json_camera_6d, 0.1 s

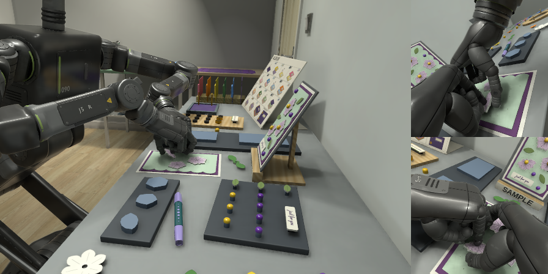R -87 35 826, -1 75 66, 99 -7 9, 50, tips 15 14 125, 24 79 125, 7 80 125, -10 40 66, -21 39 59. L -91 35 828, 11 97 -20, -52 23 82, 0, tips 21 -44 80, 17 -48 124, 7 -44 74, -10 -40 66, -22 -39 60. Base. Camera 325, 3 -95 -32
{"right": {"position": [-0.087, 0.035, 0.826], "rotation": [-0.116, -0.658, 0.744, 0.993, -0.072, 0.092], "gripper": 0.050, "thumb": [0.015, 0.014, 0.125], "index": [0.024, 0.079, 0.125], "middle": [0.007, 0.080, 0.125], "ring": [-0.010, 0.040, 0.066], "little": [-0.021, 0.039, 0.059]}, "left": {"position": [-0.091, 0.035, 0.828], "rotation": [-0.844, -0.009, -0.536, -0.524, 0.226, 0.821], "gripper": 0.000, "thumb": [0.021, -0.044, 0.080], "index": [0.017, -0.048, 0.124], "middle": [0.007, -0.044, 0.074], "ring": [-0.010, -0.040, 0.066], "little": [-0.022, -0.039, 0.060]}, "base": [0.000, 0.000, 0.000]}

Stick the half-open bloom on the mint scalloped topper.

{"right": {"position": [-0.090, 0.035, 0.825], "rotation": [-0.117, -0.658, 0.744, 0.993, -0.071, 0.093], "gripper": 0.051, "thumb": [0.015, 0.014, 0.124], "index": [0.024, 0.079, 0.125], "middle": [0.007, 0.080, 0.125], "ring": [-0.010, 0.040, 0.066], "little": [-0.021, 0.039, 0.059]}, "left": {"position": [-0.092, 0.037, 0.829], "rotation": [-0.844, -0.009, -0.536, -0.524, 0.226, 0.821], "gripper": 0.000, "thumb": [0.021, -0.045, 0.081], "index": [0.017, -0.047, 0.124], "middle": [0.007, -0.044, 0.074], "ring": [-0.010, -0.039, 0.067], "little": [-0.022, -0.038, 0.060]}, "base": [0.000, 0.000, 0.000]}
